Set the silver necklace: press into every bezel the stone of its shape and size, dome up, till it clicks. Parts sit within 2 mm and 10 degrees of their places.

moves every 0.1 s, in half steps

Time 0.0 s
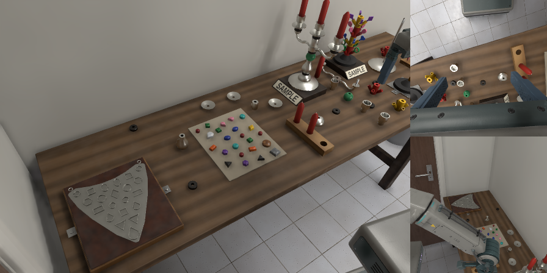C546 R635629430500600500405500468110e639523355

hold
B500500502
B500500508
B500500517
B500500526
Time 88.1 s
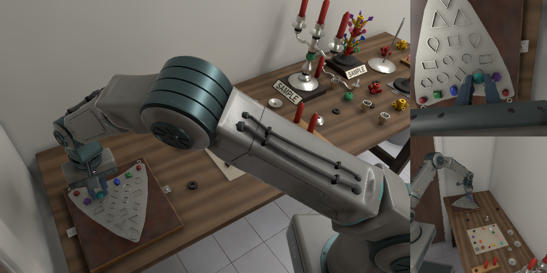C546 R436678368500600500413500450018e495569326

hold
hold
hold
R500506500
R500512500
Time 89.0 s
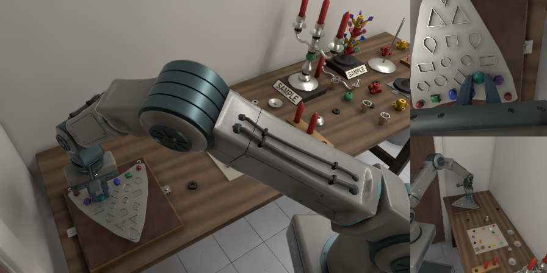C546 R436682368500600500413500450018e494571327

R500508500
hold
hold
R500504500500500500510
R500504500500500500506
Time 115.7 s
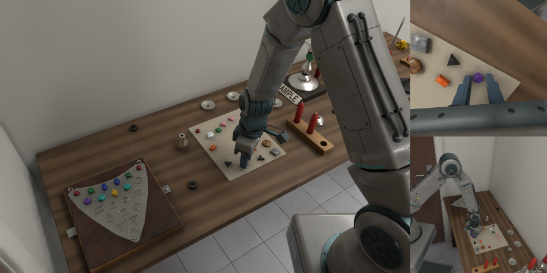C546 R534687403500600500457500410025e544548369

hold
R500498500500500500475
hold
R500500500
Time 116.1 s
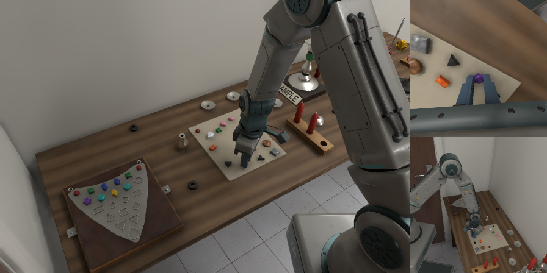C546 R534687403500600500457500410016e544548369

hold
hold
hold
R500486500
R497472500
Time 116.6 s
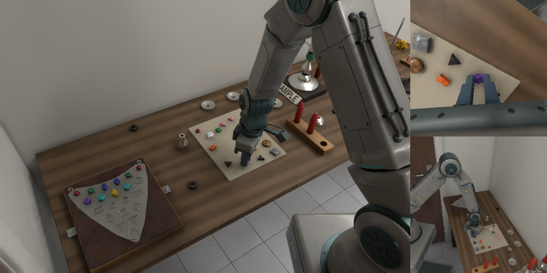C546 R534686403500600500457500410016e544547368

R482462493
R463458488
R437458482500502500500
R417462479
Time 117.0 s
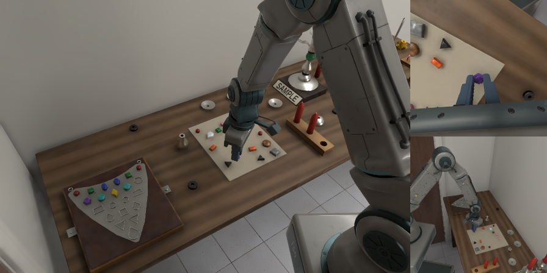C546 R524677400500600500456500410016e541542360

R403468473500504500500
R399472472
R396476472500504500500
R395482471498504499500
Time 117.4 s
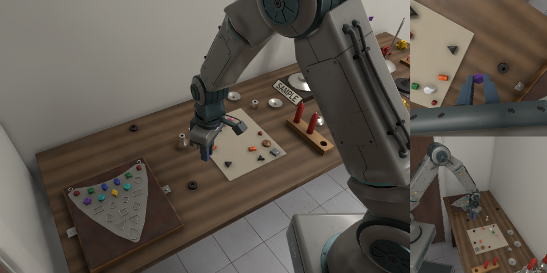C546 R502671394500600500454500411016e531541350

R395488471500504500500
R393494473500504500500
R395502471
R396508472499504502500
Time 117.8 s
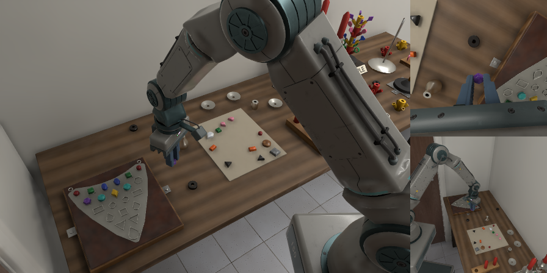C546 R479670388501600500452500412016e520546343

R401514473
R408518477
R424524480502502501500
R443526485
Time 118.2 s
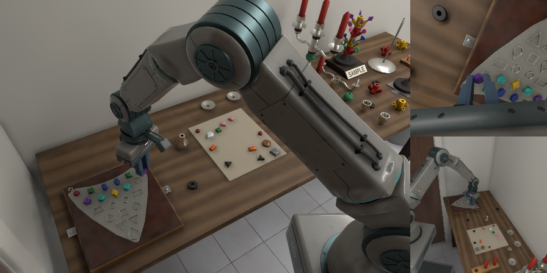C546 R460675383500600500450500413016e509555340

R468524492
R487522497
R496514499
hold
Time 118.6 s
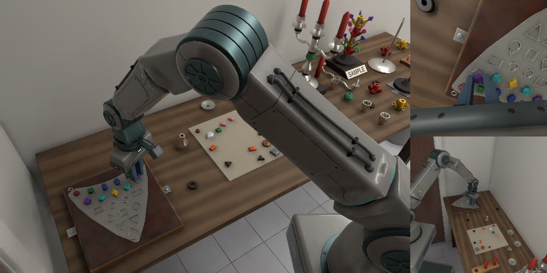C546 R457678383500600500450500413016e506559340

hold
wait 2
R502504501
R502510501500502500500
R502514501
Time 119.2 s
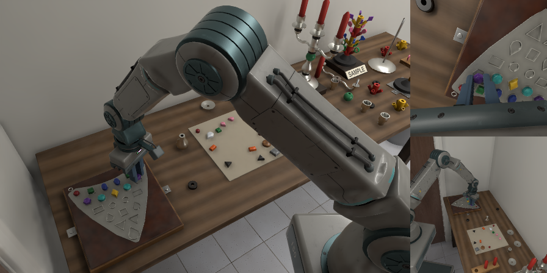C546 R457679383500600500450500414016e506559341

R500512500
R501512498
R501512498
hold
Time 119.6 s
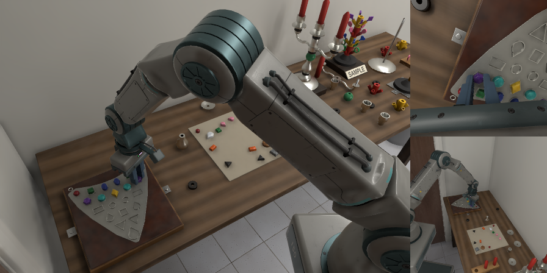C546 R458682383500600501449500414016e505561341

hold
R500504500498500499510
R500504500498500499506
hold
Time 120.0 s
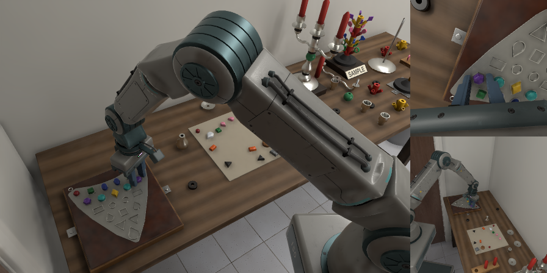C546 R458683383500600500449500414023e505561342

hold
R500494500
R500484500
R500480500
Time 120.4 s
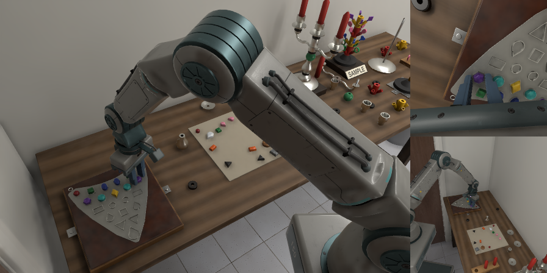C546 R457681383500600500449500414022e505560341

R501486498
R500496500500500500478
R500502500
R500508500e494506495
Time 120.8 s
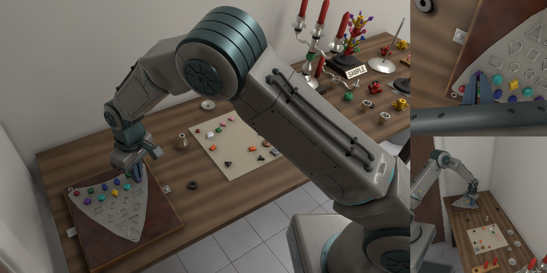C546 R458680383500600500449500414000e506560341

R500516500
R500520500
R500528500
R500530500
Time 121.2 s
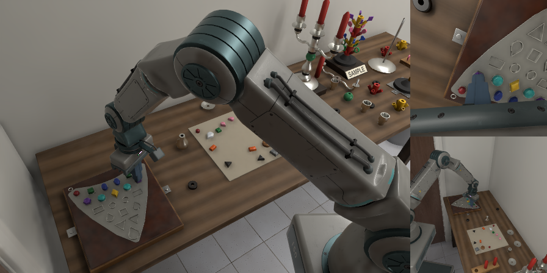C546 R458681383500600500449500414000e505561340

R500530500
hold
hold
R500516500
R500504500
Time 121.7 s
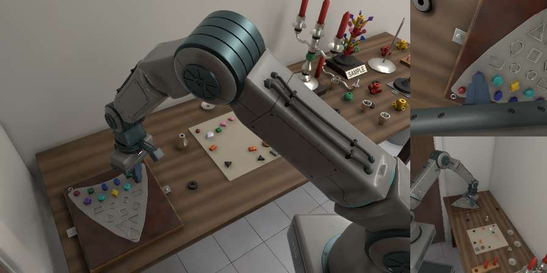C546 R458681383500600500449500414000e505561340

R502490501
R503478503502500501530
R518468509
R535468518500502500500
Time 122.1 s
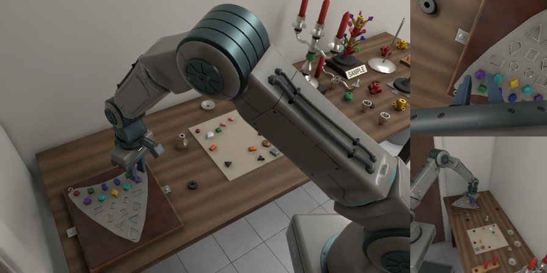C546 R459677383500600500449500414030e507557340

R556472533498506499500
R574478542500508500500
R585484548500508500500
R591488550500510500500
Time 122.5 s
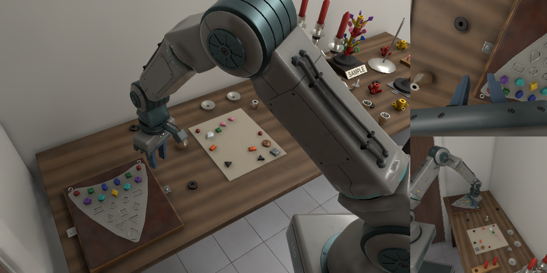C546 R474672392500600500445500416030e515551344

R591496553500510500500
R588504556500510500500
R586512559500510500500
R582518561500510500500
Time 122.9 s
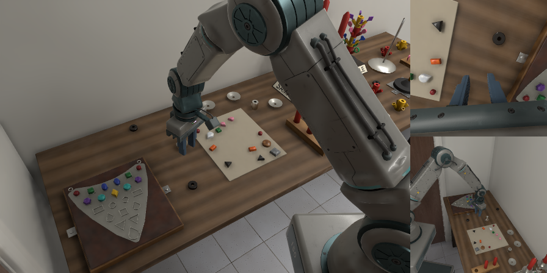C546 R493672404499600500439500421030e524548352

R576524559500510500500
R566530556501510498500
R549534545
R535532533500502500500
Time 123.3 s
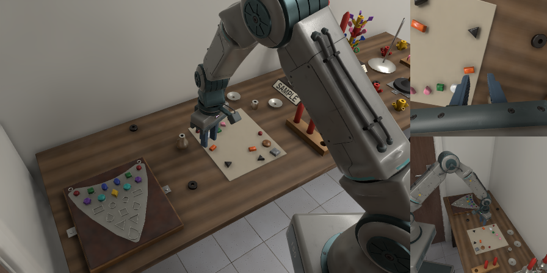C546 R508678415500600500434500425030e528552362

R519528518
R508524509
R502514501
hold
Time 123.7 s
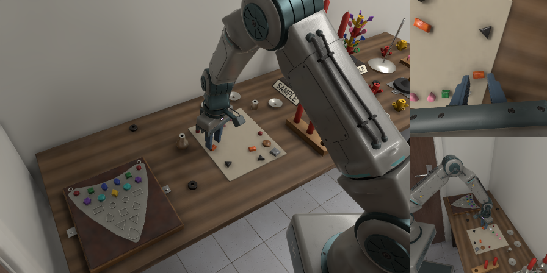C546 R510683418500600500434500425030e529555366

hold
R498506499500498500500
R500514500
R500518500500498500500
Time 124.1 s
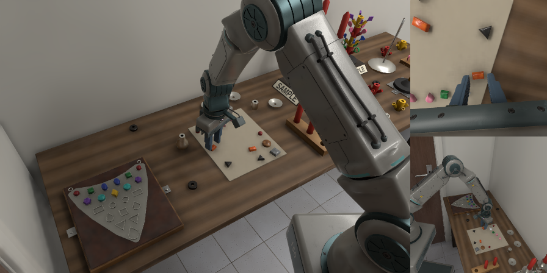C546 R510685418500600500434500425030e529556367

R500516500
R498512499
R500506500
R500502500
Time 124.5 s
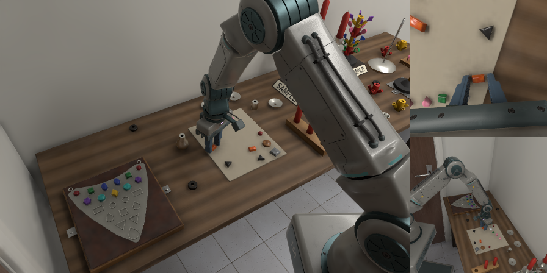C546 R510687418500600500435500424030e528558368

hold
R498500499500500500470
hold
R500500500
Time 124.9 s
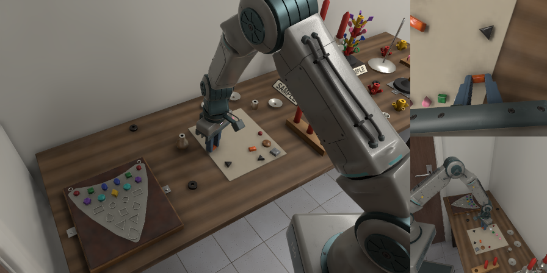C546 R510687418500600500435500424021e528558368

hold
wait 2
R500488500
R498476499
R490464490
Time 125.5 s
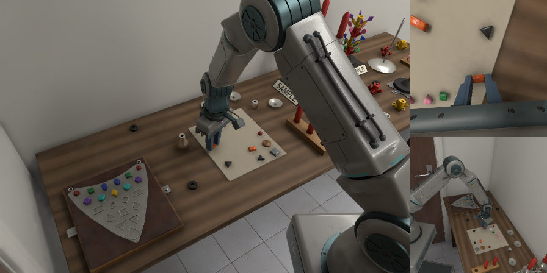C546 R510685418500600500435500424021e529556367

R478458477
R460458460498504499500
R444462445498506499500
R434468436500508500500
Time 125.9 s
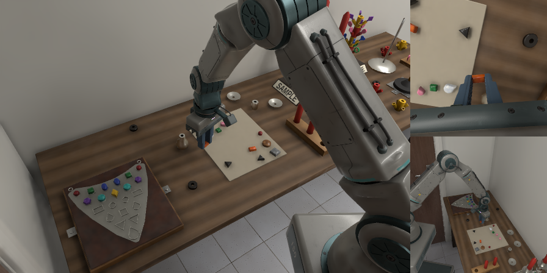C546 R502676410500600500433500426021e526550358

R428470434500512500500
R425474434500512500500
R422478434500512500500
R421482436500512500500
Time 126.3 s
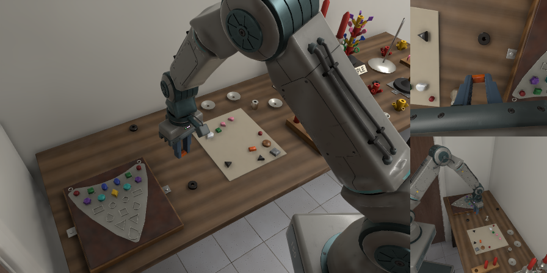C546 R485671396500600500427500432021e519547345

R419486437500512500500
R420492437498512499500
R417496438500512500500
R415502439500512500500
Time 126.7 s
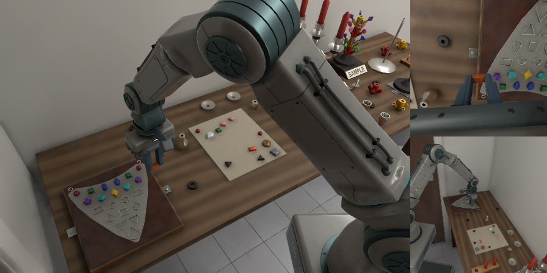C546 R468668382500600500421500439021e512549335

R417508438499512502500
R417512440499512502500e458534456
R419514442500512500500e457538458
R422518444500510500500e462540464
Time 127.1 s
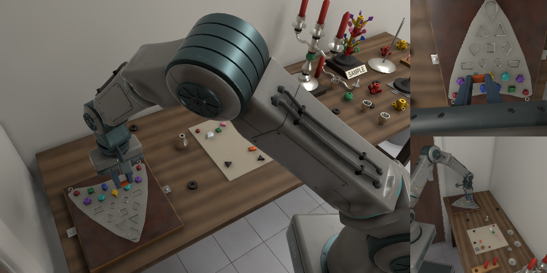C546 R449670369500600500416500446021e503556326

R431520452500508500500
R445524460
R457526470500502503500
R475524483
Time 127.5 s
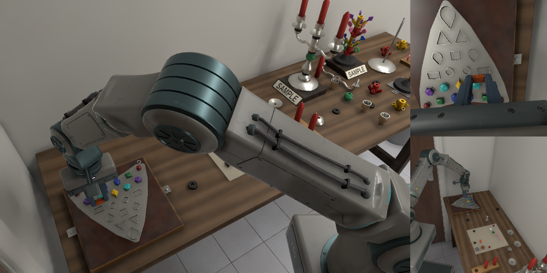C546 R437676360500600500414500450021e496565321

R492520494
R498512499500500500500
hold
hold
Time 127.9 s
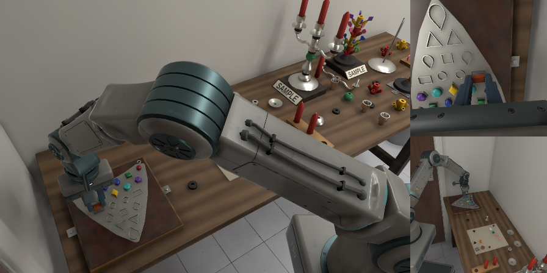C546 R436678359500600500413500450021e495567321

hold
hold
R500504500
R499510502
R499514502
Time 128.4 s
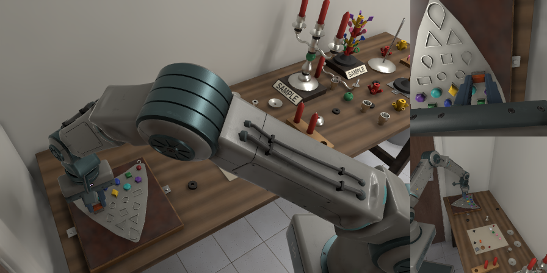C546 R435680359500600500413500450021e495567321

R500512500
R500512500
R500512500
hold
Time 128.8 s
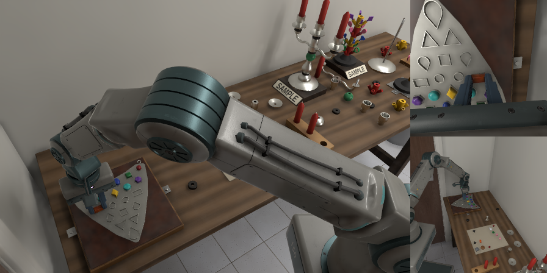C546 R435682359500600500413500450021e494569321

hold
R500504500500500500510
R500504500500500500506
hold
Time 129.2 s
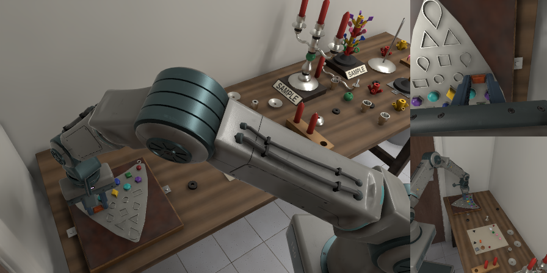C546 R435682359500600500414500450027e494569321

hold
R502494501
R500484500
R500482500
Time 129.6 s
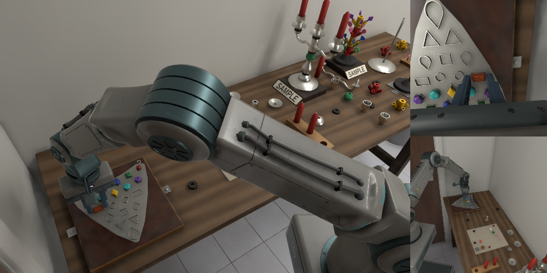C546 R435680359499600500413500450027e494568321

R500488500
R500496500500500500473
R500500500
R500508500
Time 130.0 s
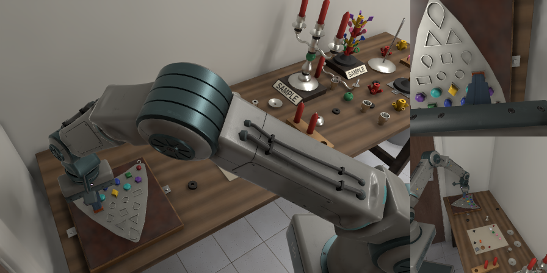C546 R435680359499600500413500450000e495567321

R500516500
R500520500
R500528500
R500530500
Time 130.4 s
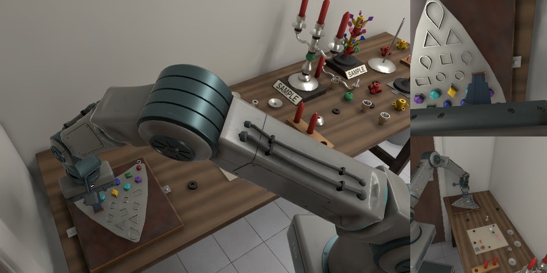C546 R435680359499600500414499450000e494568321

R500530500
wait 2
R500516500
R500504500
R500490500
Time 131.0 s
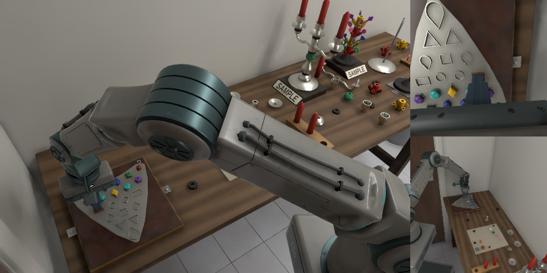C546 R435680359500600500413500450000e495568321

R503476503500500500522
R518466512
R537466525
R558468539
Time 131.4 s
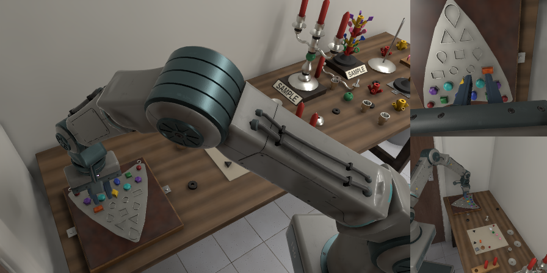C546 R441674363500600500413500450022e498563322

R573470549
R584474555
R587476558
R589478559
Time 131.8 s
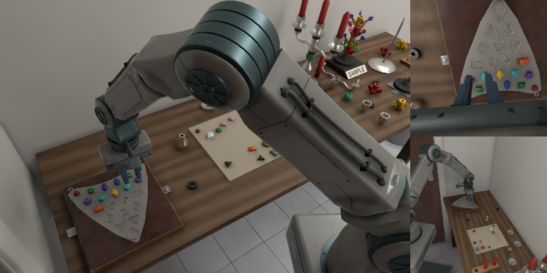C546 R459668375499600500413499450022e507553328

R589480559
R589484559
R589488559
R590492560
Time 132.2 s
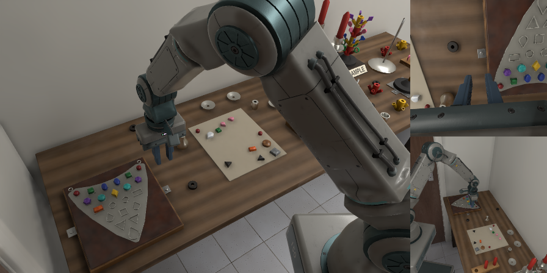C546 R479665388499600500413499450022e516546335

R590494560
R590498560
R590502560
R590506560
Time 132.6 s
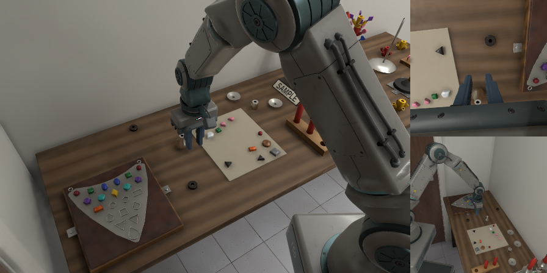C546 R498665401500600500413499450022e524543344

R590510560
R589514559
R587518558
R587522558
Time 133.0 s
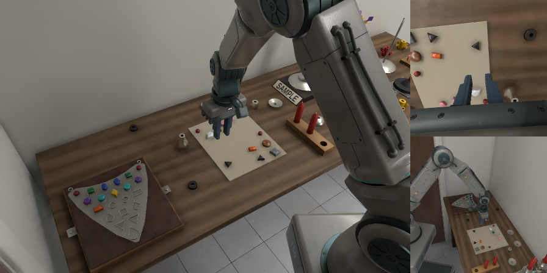C546 R518668413500600499413499450022e532544355

R587524561
R587526561
R586526559
R582528554
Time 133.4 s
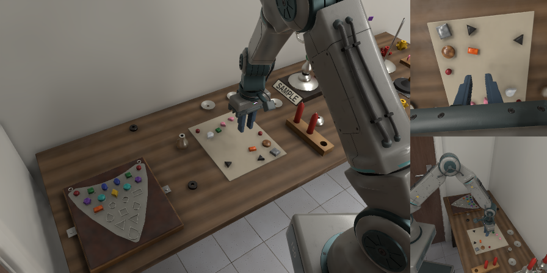C546 R537674426500600499413499450022e540548367

R573530549
R560532541
R544532531
R525528517
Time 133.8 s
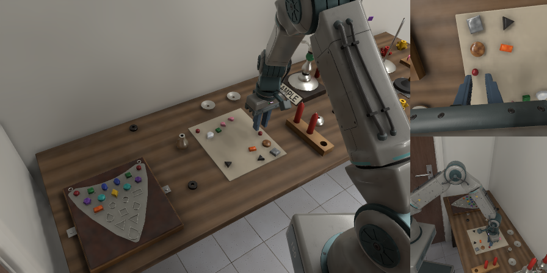C546 R549681434500600499413500450022e546554376

R509524505
R502514501
hold
hold
hold
